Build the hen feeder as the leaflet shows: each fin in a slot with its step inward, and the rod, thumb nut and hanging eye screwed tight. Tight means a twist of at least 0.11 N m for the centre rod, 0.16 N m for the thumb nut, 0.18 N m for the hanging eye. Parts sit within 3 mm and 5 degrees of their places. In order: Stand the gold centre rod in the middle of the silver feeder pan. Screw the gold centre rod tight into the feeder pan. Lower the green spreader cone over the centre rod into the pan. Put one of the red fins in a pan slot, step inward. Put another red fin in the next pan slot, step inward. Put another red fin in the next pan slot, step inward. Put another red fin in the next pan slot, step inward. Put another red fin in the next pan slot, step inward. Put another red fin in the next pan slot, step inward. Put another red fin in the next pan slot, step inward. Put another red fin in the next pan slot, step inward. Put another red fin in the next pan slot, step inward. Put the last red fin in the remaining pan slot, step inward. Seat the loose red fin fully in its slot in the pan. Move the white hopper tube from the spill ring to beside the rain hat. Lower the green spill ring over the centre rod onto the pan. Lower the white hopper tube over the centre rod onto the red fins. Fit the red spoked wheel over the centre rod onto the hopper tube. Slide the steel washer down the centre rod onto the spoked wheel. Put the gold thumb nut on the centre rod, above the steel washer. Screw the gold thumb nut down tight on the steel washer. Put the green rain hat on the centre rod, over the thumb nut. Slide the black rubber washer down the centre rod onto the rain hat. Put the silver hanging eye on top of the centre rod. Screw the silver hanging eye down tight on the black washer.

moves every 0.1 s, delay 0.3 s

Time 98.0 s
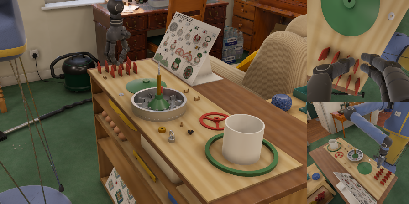C528 R453654654499600499426499432013t500481677i515516678m485517678e503532568

Re499505502
hold
hold
hold
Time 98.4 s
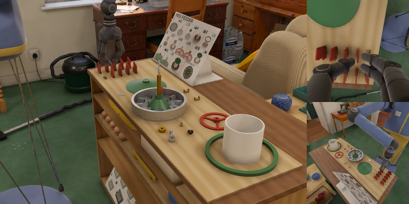C528 R446657662500600500410500456013t500481677i515516678m485517678e499532578

hold
R498509501500499500500
R498518500
R498522500
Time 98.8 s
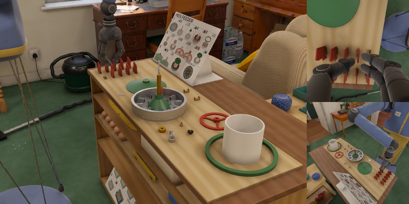C528 R446657662500600500410500456013t500481677i515516678m485517678e499532578

R498519500
R498511500
hold
hold
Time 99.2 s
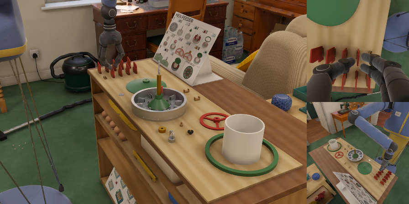C528 R446663662500600500411500455013t500481677i515516678m485517678e499537579

R498499500500499500500t500505500i500496500m500496500
R499499501i500495500
Rt500506500m500496500
Rt500505500i500495500m500495500
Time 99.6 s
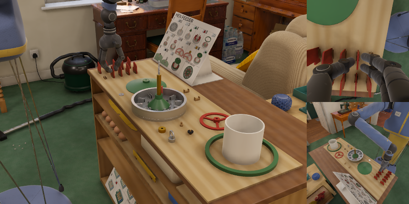C528 R446666662500600500411500455013t500481677i515516678m485517678e498539579

Rt500505500i500495500
Rt500501500i500499500m500499500
Rt500505497i500497498m500497498
Rt500510495i500494497m500494497
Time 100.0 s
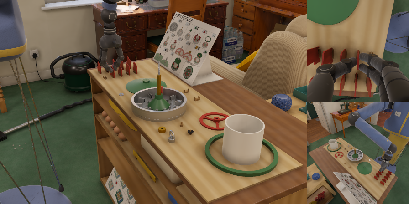C528 R446666662500600500411500454002t500487677i515512678m485512678e498539579

Rt500512494i500491496m500492496
R499497500
R499489500m500492497
R499480500
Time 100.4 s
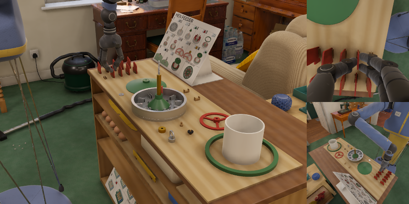C528 R446666662500600500411500454000t500489677i515511678m485511678e498539579

R499471500e503481496
R500466499500500500500e502465499
R505470494500496500500e502456496
R513477487500490500500e505464486
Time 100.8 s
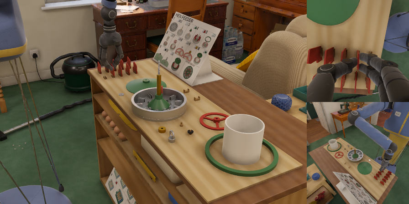C528 R446662662500600500411500454000t500489676i515511678m485511677e499536578

R524484476499482501500e511476470
R534489467499475501500e514481459
R541493460499471501500
R542494458499469501500e514492448
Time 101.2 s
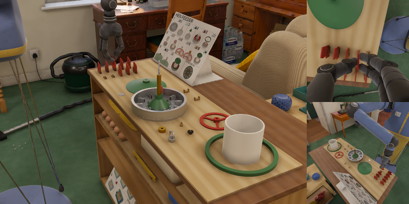C528 R448651659501600501414501449000t500489676i515511678m485511677e500521576

R543494458498468500500e512492449
R543495458498467500500e509488451
R543496458498467500500e506485454
R543495458499468500500e504484454
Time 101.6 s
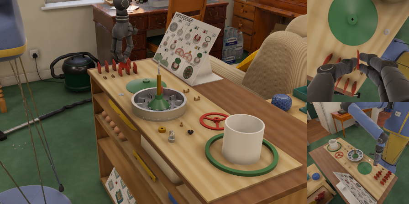C528 R465647643499600499441499419000t500489676i515511678m485511677e506514556

R543495457499468500500e502485456
R544495457499468499500e500484458
R543496457498468499500
R542495458498468499500
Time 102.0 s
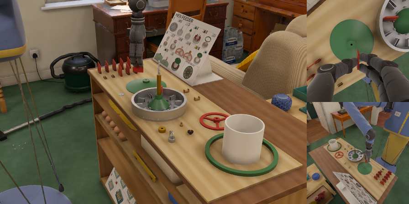C528 R483646625499600497485497401000t500489676i515511678m485511677e508508536

R541496460499468499500
R539499461499470499500e497498463
R534506466499474499500e499510466
R526513474499480499500e501524471
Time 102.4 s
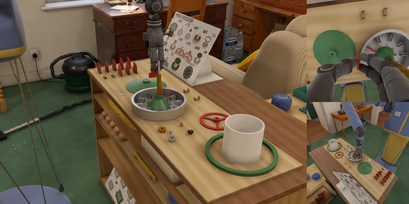C528 R502644606501600496531496405000t500489676i515511678m485511677e508501519

R515518485499488499500e502527483
R506519494499495499500e503528491
R500510500e502518496
R499503500500500499500
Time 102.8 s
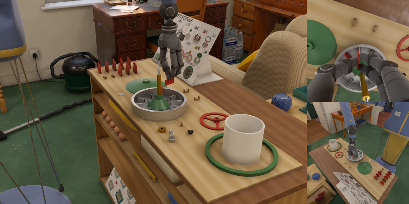C528 R517647592503600496564495424000t500489676i515511678m485511677e507504504

hold
R498498500500500499500
hold
R499499501
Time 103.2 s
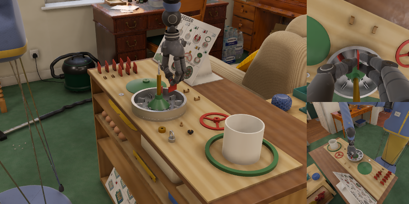C528 R518653590504600495568494427000t500489676i515511678m485511677e508511501

hold
hold
R498503501500499501500
R498508501
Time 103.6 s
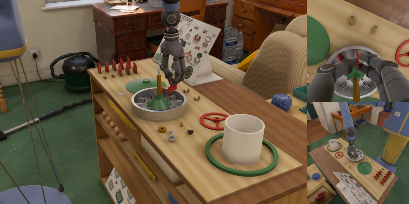C528 R518653589504600495568494427000t500489676i515511678m485511677e508511501

R498511501501499501500t500510496i500490496
R499511501
R499511501
R499511501
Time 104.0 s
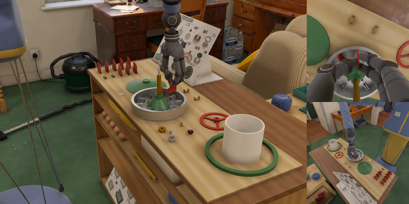C528 R518655590503600495568494427000t500489676i515511678m485511677e508512502

R499511500
R499510500
hold
hold
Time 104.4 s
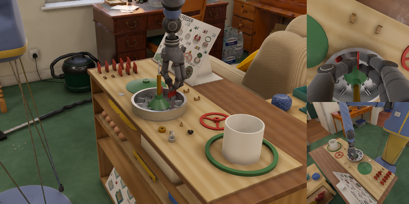C528 R518659590503600496569495428000t500489676i515510678m485511677e508516503

R498500501
hold
Rt500508497i500493497m500494498
Rt500503499i500498499m500498499
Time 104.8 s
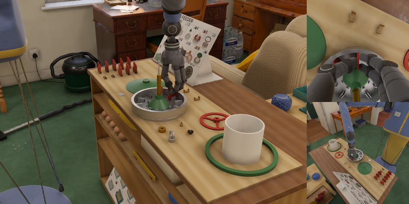C528 R518663590503600496569495428000t500489676i515510678m485511677e509518503

Rt500499500i500501500m500501500
Rt500498500i500502500m500502500
R499498500t500497500i500504500m500503500
R499489500t500496500i500505501m500504500
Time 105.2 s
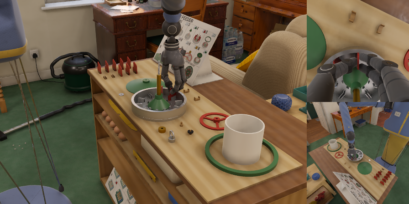C528 R518663590503600496569495428000t500489677i515510678m485511678e509518503

R498479501t500495500i500505501
R495475505500503500500
R490478511499508500500
R479485524500516500500e502496521
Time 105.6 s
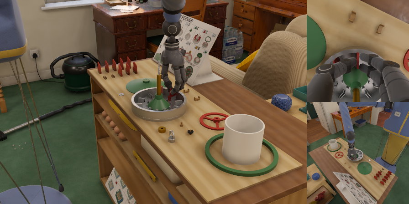C528 R518662590503600496569495428007t500485677i515514678m485514678e509517502

R469491536500525501500e504504530
R462495545500531501500e505512537
R458499549501534501500e504515541
R456501551501536500500
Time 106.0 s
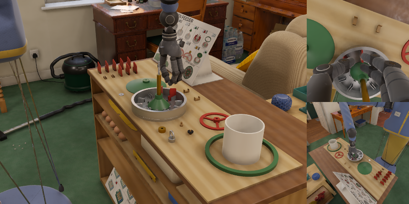C528 R514653595503600496560495420013t500482677i515517678m485517678e509513505

R455501551501537500500
R456500551501536500500
R456500551501536500500
R456501551501536500500e495520549
